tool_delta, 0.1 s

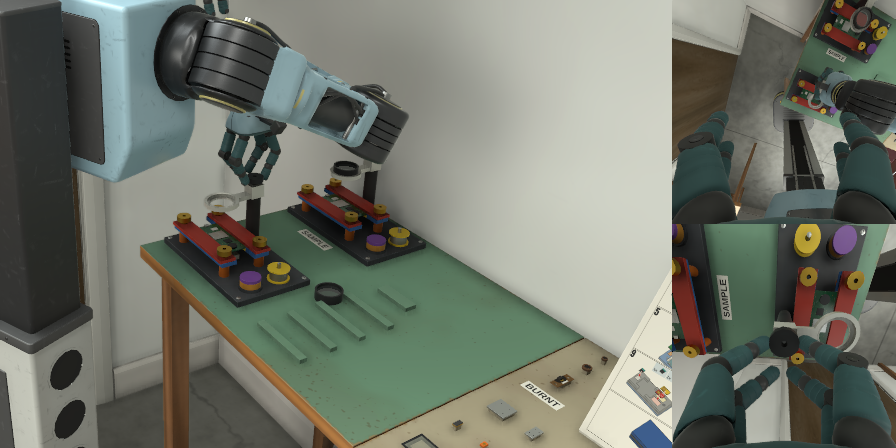R -109 606 1394, 0 100 0, -74 0 -67, 26, tips 19 -21 131, 19 22 132, -19 10 129, -19 -13 129. L -232 321 1450, 0 100 0, 86 0 -50, 112, tips 19 66 131, 19 -66 131, -19 -66 131, -19 66 131. Base. Camera 759, 4 45 89, 100 -8 0

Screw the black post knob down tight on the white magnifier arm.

R504488501500500579485t500502499i499494498m500505501r500496501 L500500500 B500500500
